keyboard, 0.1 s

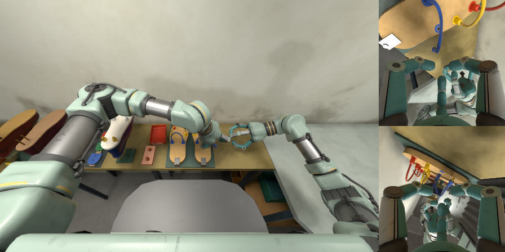R 191 487 353, -87 48 8, -10 -2 -100, 37, tips 0 -27 133, 22 13 133, -23 13 133. L 117 459 322, 44 86 27, -15 -23 96, 29, tips 0 23 132, 20 -11 133, -20 -11 133. Base. Head 0 49. Camera 581, 0 75 66, 100 0 0

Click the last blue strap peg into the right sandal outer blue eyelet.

R> x1
